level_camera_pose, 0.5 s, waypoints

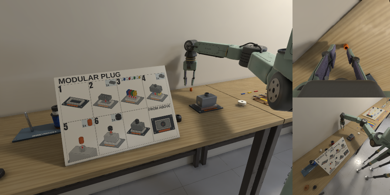R 284 326 1024, 0 100 0, 93 0 -36, 33. Base. Camera 390, -2 38 92, 100 5 0
R571581506500600500593500464033 B500500500

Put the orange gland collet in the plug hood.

R575586505500600500593500464033
